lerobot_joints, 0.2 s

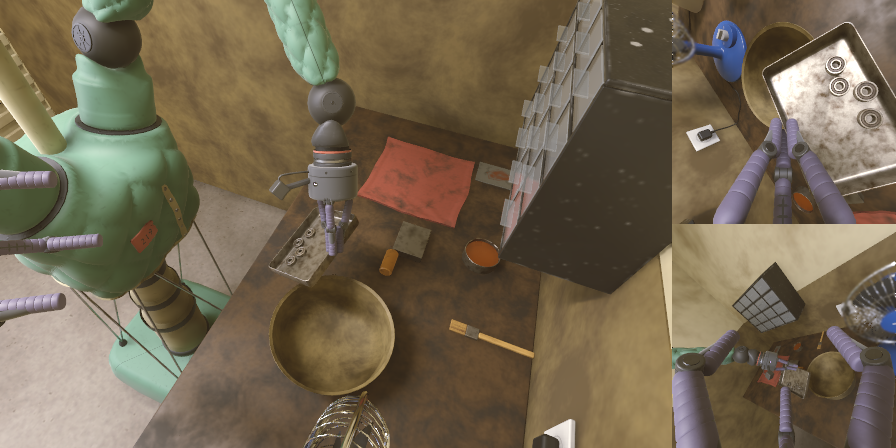R joints 37 -24 23 130 92 63 43, 438 -252 478, 83 55 -7, 54 -84 -12, 102. L joints -4 31 16 98 30 22 45, 580 19 196, 25 -52 -82, -88 23 -41, 7. Torso joints 356. Camera 726 -358 767, -22 58 -78, 92 38 2
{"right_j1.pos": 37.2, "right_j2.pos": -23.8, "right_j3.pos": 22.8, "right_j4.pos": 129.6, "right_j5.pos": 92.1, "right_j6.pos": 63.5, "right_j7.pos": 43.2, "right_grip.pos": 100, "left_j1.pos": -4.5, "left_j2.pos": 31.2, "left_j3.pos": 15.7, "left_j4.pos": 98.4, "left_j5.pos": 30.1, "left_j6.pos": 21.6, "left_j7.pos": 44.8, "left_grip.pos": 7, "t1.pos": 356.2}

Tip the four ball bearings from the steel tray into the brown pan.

{"right_j1.pos": 37.2, "right_j2.pos": -23.8, "right_j3.pos": 22.8, "right_j4.pos": 129.6, "right_j5.pos": 92.1, "right_j6.pos": 63.6, "right_j7.pos": 43.2, "right_grip.pos": 100, "left_j1.pos": -9.3, "left_j2.pos": 29.7, "left_j3.pos": 21.3, "left_j4.pos": 93.5, "left_j5.pos": 43.2, "left_j6.pos": 9.3, "left_j7.pos": 34.7, "left_grip.pos": 0, "t1.pos": 356.2}
